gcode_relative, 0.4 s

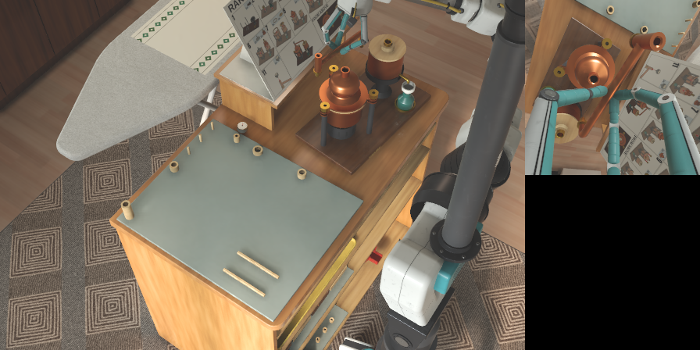R 503 -466 334, 20 7 -98, 97 -11 19, 7, tips 0 -15 198, 4 6 197, -4 6 196. Base. Camera -146 678 1615, 37 -45 -81, -81 -58 -4

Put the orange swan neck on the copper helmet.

G91 G1 X-21.7 Y-62.1 Z-12.4 A0.0 B0.0 C-0.4 S6.3
